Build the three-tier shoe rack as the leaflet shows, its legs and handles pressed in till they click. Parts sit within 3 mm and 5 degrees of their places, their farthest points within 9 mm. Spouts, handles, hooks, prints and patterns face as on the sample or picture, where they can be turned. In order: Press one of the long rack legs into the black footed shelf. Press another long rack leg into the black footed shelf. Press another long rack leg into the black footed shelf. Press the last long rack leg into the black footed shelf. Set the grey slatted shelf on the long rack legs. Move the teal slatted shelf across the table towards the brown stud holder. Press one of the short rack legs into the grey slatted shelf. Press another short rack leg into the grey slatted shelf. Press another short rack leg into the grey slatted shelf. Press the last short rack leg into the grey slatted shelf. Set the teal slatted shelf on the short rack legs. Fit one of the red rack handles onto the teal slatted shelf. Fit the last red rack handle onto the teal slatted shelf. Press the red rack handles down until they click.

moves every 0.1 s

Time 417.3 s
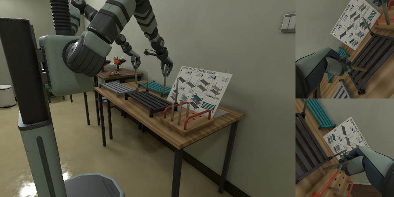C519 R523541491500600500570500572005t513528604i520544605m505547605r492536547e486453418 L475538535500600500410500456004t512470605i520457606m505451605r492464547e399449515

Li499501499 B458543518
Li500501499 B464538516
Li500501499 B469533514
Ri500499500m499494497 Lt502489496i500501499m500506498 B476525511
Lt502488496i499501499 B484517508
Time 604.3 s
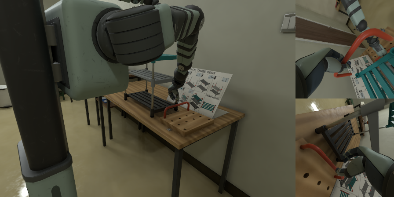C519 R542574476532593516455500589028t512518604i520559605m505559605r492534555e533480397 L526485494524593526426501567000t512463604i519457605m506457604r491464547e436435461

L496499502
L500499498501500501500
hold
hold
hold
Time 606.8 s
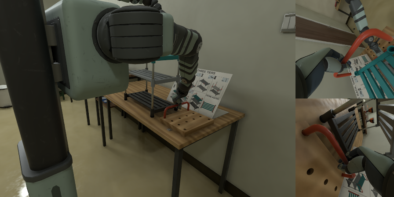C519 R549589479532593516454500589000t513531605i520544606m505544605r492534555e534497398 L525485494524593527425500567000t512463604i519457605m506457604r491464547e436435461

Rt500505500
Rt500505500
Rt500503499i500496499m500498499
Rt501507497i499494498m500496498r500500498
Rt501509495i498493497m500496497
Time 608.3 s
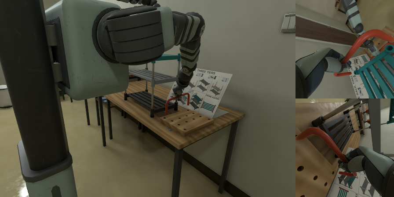C519 R549574479532593516455500589000t513535604i520541605m505540604r492534548e534484397 L524485495524593527425500567000t512463604i520457606m506457604r491464547e436435462

R510457477r500501499 L497499499500501500500
R513453471 L498499499
R513454470e510459473 L498499499
R513454470 L498499499
R514453469r499501499 L498499500
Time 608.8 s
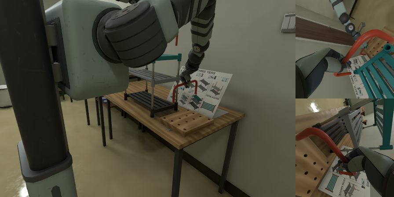C519 R556549464532593517455500589000t513535604i520541605m505540604r492535548e538461385 L523485496524594526426500567000t512463604i520457606m506457604r491464547e435435462

R514453469 L498499500
R514454469499500499500 L498499500
R514453469 L498499500
R514453470 L497499500
R514453470 L497499499499500500500
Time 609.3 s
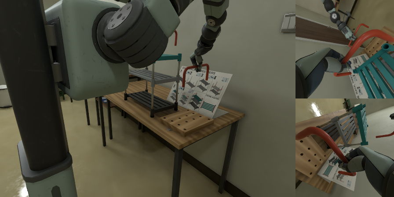C519 R563525448533593516455501589000t513535604i520541605m505540604r491536547e536442367 L522485497524594526426500567000t512463604i520457606m506457604r491464547e435436463

R514455470 L498499499
R514453469 L499499500
R513454470499500500500 L498499500
R513454471
R513456471 L498499500500501500500
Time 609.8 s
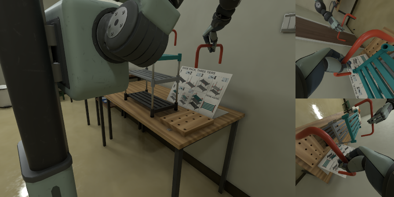C519 R570500432533593516455501589000t513535604i520541605m505540604r491536547e532432349 L521485497524594525426500567000t512463604i520457606m506457604r491464547e434436463

R512460473 L498499500
R511464477500501499500 L498499500
R508471482 L498500500
R506478485 L497500500
R503487491t503509496i498493497
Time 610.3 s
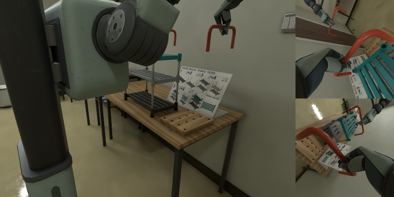C519 R575485422534593515455502589000t513535604i520541605m505540604r491536547e528429338 L521485498524594525427501568000t512463604i520457606m506457604r491464547e434436464

hold
hold
Ri497495498
Rt502509497
hold
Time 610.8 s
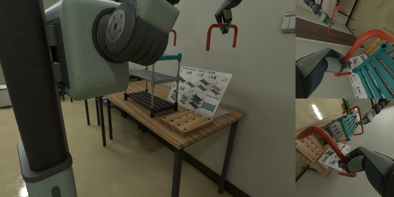C519 R575485422534593515455502589000t513535604i520541605m505540604r491536547e528429338 L521485498524594525427501568000t512463604i520457606m506457604r491464547e434436464

R498499499
L498499499
Lt502491497i498507497
hold
hold
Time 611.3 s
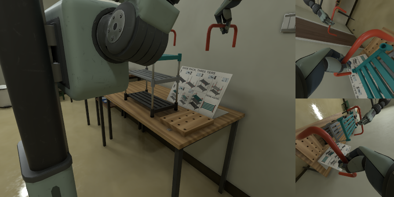C519 R575485422534593515455502589000t513535604i519541605m505540604r491536547e528429338 L520485498524594525427500568000t512463604i520458605m506457604r491464547e434436464

B500502500
B501509500
B503518499
B505527498
R496499505 B506536498
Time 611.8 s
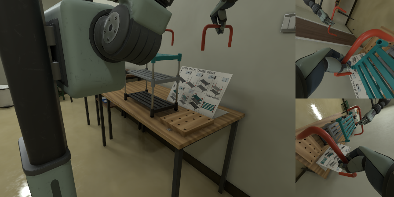C519 R571485428534593515456501590000t513535604i519541605m505540604r491536547e525429344 L517485504524594525427500568000t512463604i520458605m506457604r491464547e430436470

B507544498
B508551498
B509556497
B509560497
B509562497
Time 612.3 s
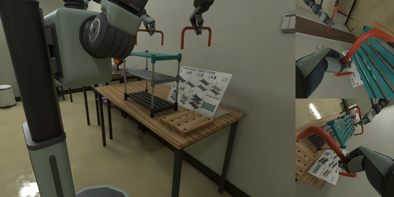C519 R556485453534593515457502590000t513535604i519541605m505540604r491536547e510429367 L503485530524594525428500569000t512463604i520458605m506457604r491464547e417436494

L499499499 B510565497
B510565496
B510562496
Rt502509497 B510560497
B509556497
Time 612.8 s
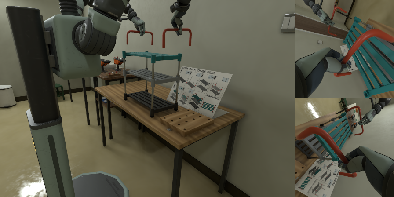C519 R541485478535593514458502591000t513535604i519541605m505540604r491536547e492429395 L488485556525594524428501570000t512463604i520458605m506457604r491464547e401436523

B508551497
B507544498
B505535499
B504528499
B503518499
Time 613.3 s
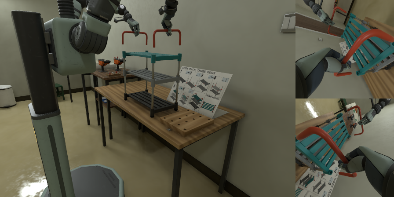C519 R530485498535593514458502591000t513535604i519541605m505540604r491536547e481429414 L478485575525594524429501570000t512463604i520458605m506457604r491464547e391436542

B502509499
hold
hold
hold
hold
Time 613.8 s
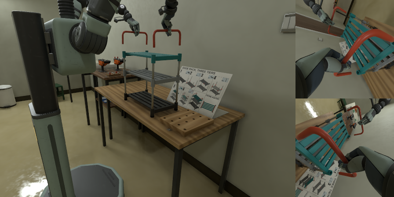C519 R530485497535593514458502591000t513535604i519541605m505540604r491536547e480429416 L478485575525594524429500571000t512463604i520458605m506457604r491464547e390436545

hold
Rt501509497
hold
hold
R500506497499501501500t502509497 L500507497500499499500
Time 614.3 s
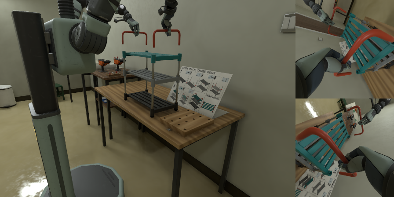C519 R530485498535593514458502591000t512535604i519541605m505540604r491536547e480429416 L478485576525594524429501570000t512463604i520458605m506457604r491464547e390436545

R501514497498503502500 L501515497501497499500
R502517498498504502500 L501518498501496499500
R502514498498503502500 L501516498501497499500
R501508498 L500509498
hold
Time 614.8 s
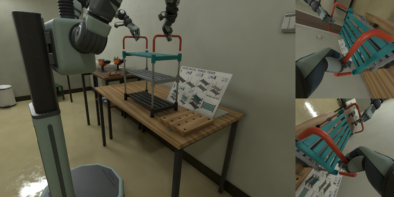C519 R531492497532594509463504593000t513535604i519541605m505540604r491536547e482430418 L479493576525593526426501567000t512463604i520458605m506457604r491464547e390436544

hold
hold
hold
hold
R499500499
hold
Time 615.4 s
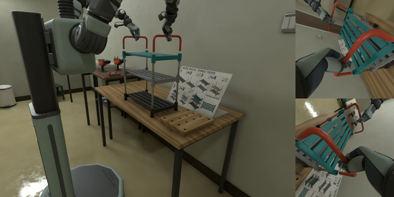C519 R531492497532594509463503593000t513535604i519541605m505540604r491536547e482430418 L479493575525593526426501567000t512463604i520458605m506457604r491464547e390436544

hold
hold
R499502499500501500500 L499503499
R499505498500502501500 L500506498
R499508498 L500508498500499499500
R499508499 L500507498
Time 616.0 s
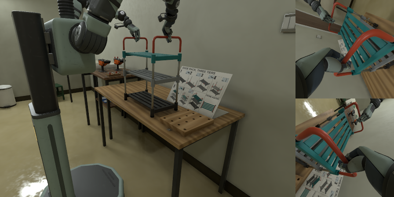C519 R531494497531595509464503593000t513535604i519541605m505540604r491536547e482430418 L479495575525593526426501567000t512463604i520458605m506457604r491464547e390436544

R499508499 L499507499
R499507499 L499507499
R499507499 L499507499
R499506499 L499506499
R499504499 L499504499
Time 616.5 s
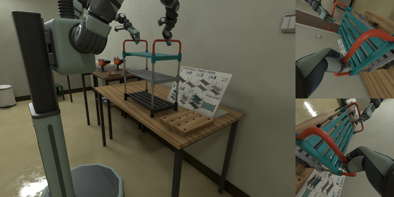C519 R531498497531595509464503593000t513535604i519541605m505540604r491536547e483431419 L479499575526593527425501566000t512463604i520458605m506457604r491464547e391436545

Rt501509497
hold
hold
R498501498501496500500t501504499i499497499m500498499 L498500498500504501500t501495499i499503499m500501500
R496503497502492500500t501500500i500499500m500499500 L498502497499507501500t500501500i500501500m500501500
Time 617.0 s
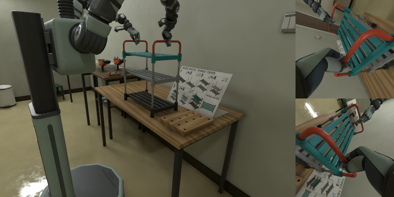C519 R530499497531594511461502592000t513534604i519541605m505540604r491536547e484431418 L479500575526593525428501569000t512463605i520457605m506456604r491464547e391437545

R496504496502489500500t500499500i500501500m500501500 L497504497499509501500i500499500m500499500
R496504497502489500500 L497505497500511501500
R496504497502490500500t500500499m500502500 L497504496500511501500t500500499i500499500m500498500
R496503497502492500500t500499500i500503501m500502500 L497503496500509501500t500501500i500498500m500498500
Rt500496499i501510501m500506500 L497503497500507501500t500506500i500495500m500494501r500501503
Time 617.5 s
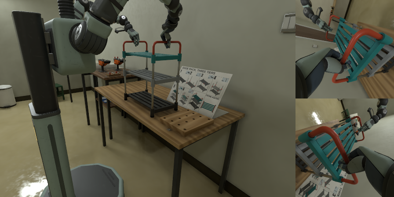C519 R529501496529594519446500584000t512532604i519540605m505541604r491536547e487434416 L478502573528594521440500580000t512465604i521456606m506455604r491464547e393440548

Rt500492500i501512500m500511500r500499504 L497502498500506500500t500510500i500492500m500490501r500501504
Rt500490501i500513500m500512501r501498505 L498503499t500511500i500490500m500489501r500501505
Rt500493501i500509500m500509501r501498506 L499505499500501500500r500501505
Rr500499505 L499508499m500497500
Rt501500500m500502500 L499511499m500501500
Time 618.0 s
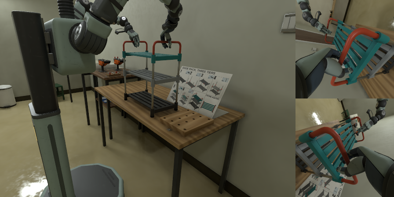C519 R529501496528594519445499584020t512523605i520555606m505555605r492534554e488434416 L478504573530593519445500583020t512476604i520445605m506443605r491466552e394441550

Rr500500502 L498516499r501501504
L498521500m500501500
Rr500500501 L497522500r501500507
L496523500r500500509
Lr500499511
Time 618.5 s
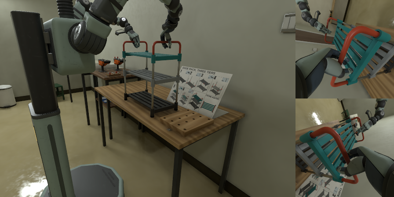C519 R529501495528594519445499584019t513523605i520555606m505555605r491534555e488434417 L479505573532593521445500583020t512477605i520445605m506444605r491467548e395442550

hold
Lr501499513
hold
Lr501499514
Lr500498515
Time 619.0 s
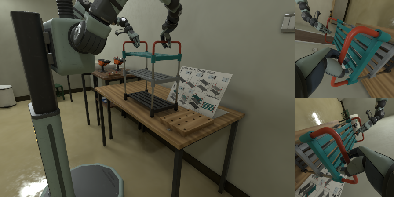C519 R529501495528594519445499584019t513523605i520555606m505555605r491534555e488434417 L479505573532593521445500583020t512477605i520445605m506444605r492467549e395442550

R500499502 Lr500498516
R500500503 Lr500497514
R500500503 L496523500r500497515
Lr499496515
Lr499496515
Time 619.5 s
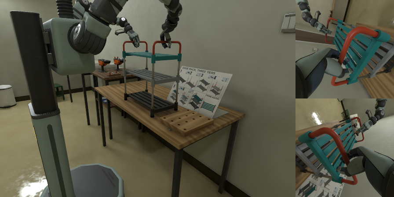C519 R528501496529594519445499584019t513523605i520555606m505555605r491534555e488434417 L478505573532592521445501583020t512477605i520445605m506444605r492467551e394442550

Lr499496516
R501501501 L497523499t500497500i499503500m500502500r500499509
R501503501 L497520499t500495500i499506500m500505500r500500506
R501506501 L498515499t500495500r500500504
R500509501 L497508499t500495500i500506500m500505500
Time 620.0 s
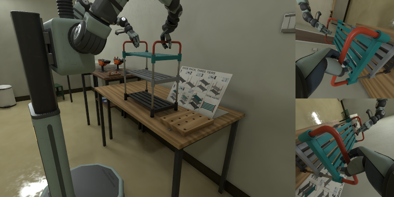C519 R529502496529594520445499584019t513523605i520555606m505555605r491534553e488435417 L478505573531593520445501583011t513472605i520450606m506449605r491466550e394442550

R499513500 L497501500t500495500i500506500m500505500
R499517499 L497498500t500495500i500506500m500505500
R499520498r501500503 L498496499t500495500i500506500m500505500
R499520496r501500506 L500497499t500495500m500505500
R500521495r501500507 Lt500498499m500501499
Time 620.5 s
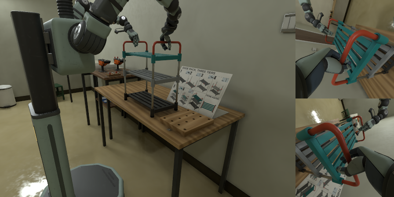C519 R529504498531593521445499584019t513523605i520555606m505555605r491535547e489435418 L477503573529594519445500583000t513466605i520457606m506456605r492466555e394442550

Rr501499511 Lt500494498i499505499m499503499r500500499
Rr501499512 Lt501490496i498507497m499504497r500500497
Rr501499513
Rr501500515 Lt501497499i499503499m500501500
R500519494t500503500i500497500m501498500r501499511 Lt501495499i499503499m500502500r500500498
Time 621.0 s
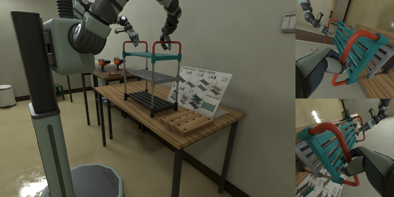C519 R529504498531593521445499584019t513523605i520555606m505555605r491534548e489435418 L477503573529594519445500583000t512464604i520459605m505457604r492466552e394442549

R500516495t500505500i500494500m501496500r501500509 Lt502491497i499504498m500503499r500500498
R500512495498500503500t500505500m500496500 Li499505498r500500498
R500506495t500505500i500494500m500495500r500500508 Li499506498m500504498r500500498
R500501496t500505500i500494500m500495500 Lr500500498
R500499497t500505500i500494500m500495500r500499506 Lr500499498
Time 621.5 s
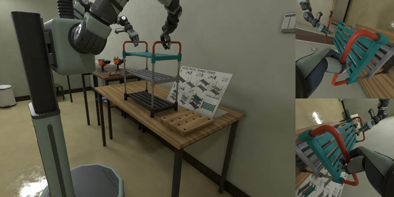C519 R529503497529594519445500583005t513530605i520547606m505549605r491534552e488435418 L477503573529594519444500583000t512463604i520459605m505458604r492466549e394442549

R500498498t500505500i500494499m500495500 Lr500499498
Rt499505500m500495500 Lt501491497
R500500499m500497500 Lr500499499
R499500499t500504498i500497499m500499499r500501500 Lr500499499
R499500499t501509496i499495498m499498498r500501498
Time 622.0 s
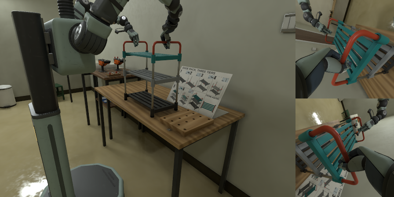C519 R529502496529594519445500584000t513534605i520542605m505544605r491534555e488434417 L477503573529594519444500583000t512463604i521460605m505458604r491464547e394441549

R499498499t501510496 L499497499r500499499
R499496499t501506498i499497499r500500498 L499495499
R499494499t500502499i499498500m501500500r500500498 L499494498
R498494499m501500500r500500498 L499494498
Rr500500498 Lt502490496
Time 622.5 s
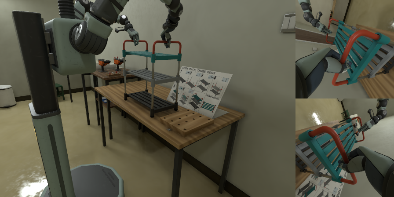C519 R529501496528594519445499584000t512534604i520541605m505543604r491535551e488434417 L478501573529594519444500583000t512463604i521459605m505458604r491464547e393441549

hold
Rt501504499
hold
R498501500t501504499i500500499m500501500 L498501499t501494498i498504499m500503499
R498506500t500498500i501505501m500505501r500500502 L498506499t500499500i500501500m500501500
R498509499t500490500i502514501m500512501r500499504 L498510499t500501500i500499500m500499500
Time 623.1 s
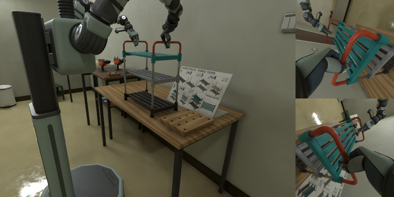C519 R529502497528594520445499583000t512533604i519541605m506546605r491534551e488434417 L477503573529594519445500583000t512465604i521459605m505457605r491464547e394441549

R499507499t500486500i502518501m500515501r500499505
Ri500516499 L499502499t500500499i500498501m500498500
Rr500500502 Lt500501500
Rr500500503 Lt500503500i501495501m500496500
Lt500507500i501488501m500493500r500501503
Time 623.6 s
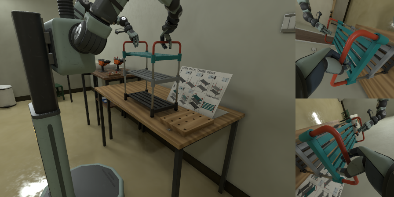C519 R529503497529594520445499583027t512520604i520559605m506559605r491533553e488434417 L477504573529594519444500583000t512467604i520458606m505454605r491464547e394441549

Lt501511500i500487500m500489500r500502505
Rr501500504 Lt501513500i500484500m500488500r500502506
Lt500510500i499489499m500490500r500502505
Lm500495500r500501504
R499500499r500501504 L499497499r500500502
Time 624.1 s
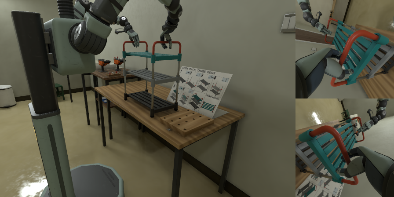C519 R529502496529594520445499584028t512519604i520560605m506560605r492533554e488434417 L477504573529594519444500583027t512480604i520440605m505441605r492467553e394441549

R497492498r500501504 L498487498r500500503
R496480497r499502504 L495475497
R494467495r499501500 L491463495
R491461491 L484458493
R492463484r500499498 L474462492
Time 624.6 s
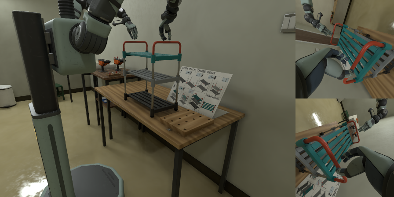C519 R526489494529594519445499583028t512519604i520560605m506560605r491534557e484431413 L473488571529594519444500583028t512481604i520440605m505441605r492467556e389438546

R494467478 L466470492
R496475475 L465478493
R498484476 L470484495
R499490481e486492508 L477489496
R499492486e483489524 L484493497
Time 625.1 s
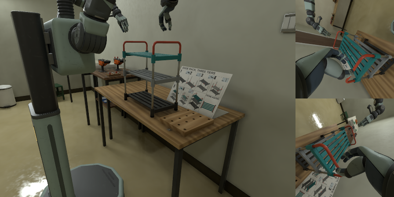C519 R525478482529594519445500584028t512519604i520560605m506560605r492533556e477428407 L458478568529594519444500583028t512481604i520440605m505441605r492467556e374433541

R498493490e488492520 L488495499
R498496494e496497509 L492497500
hold
hold
hold
